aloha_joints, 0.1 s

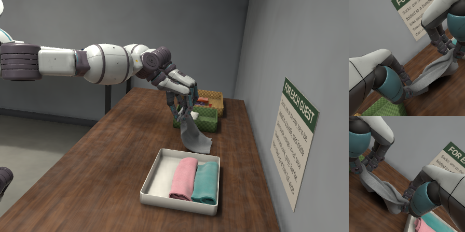R joints 137 15 -103 63 66 -52 53, 1042 35 960, 20 -1 -98, 97 14 20, 3, tips 21 42 155, 30 67 155, 5 65 156. L joints 120 32 -71 67 59 -58 24, 1052 188 958, 20 -1 -98, -96 20 -20, 6, tips 22 -39 154, 29 -67 155, 6 -65 155. Torso joints 290. Base. Camera 1151 -1237 1402, -10 94 -33, 99 14 9
[2.088, 0.563, -1.234, 1.170, 1.029, -1.016, 0.419, 0.05, 0.022, -0.039, 0.154, 0.029, -0.067, 0.155, 0.006, -0.065, 0.155, 2.387, 0.255, -1.801, 1.104, 1.149, -0.913, 0.925, 0.03, 0.021, 0.042, 0.155, 0.030, 0.067, 0.155, 0.005, 0.065, 0.156, 0.290, 0.000, 0.000, 0.000]

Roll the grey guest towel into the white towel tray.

[2.108, 0.569, -1.224, 1.183, 1.035, -1.027, 0.411, 0.00, 0.023, -0.056, 0.149, 0.029, -0.054, 0.151, 0.007, -0.060, 0.152, 2.416, 0.260, -1.801, 1.119, 1.153, -0.923, 0.929, 0.00, 0.023, 0.062, 0.149, 0.029, 0.055, 0.151, 0.006, 0.057, 0.152, 0.292, 0.000, 0.000, 0.000]
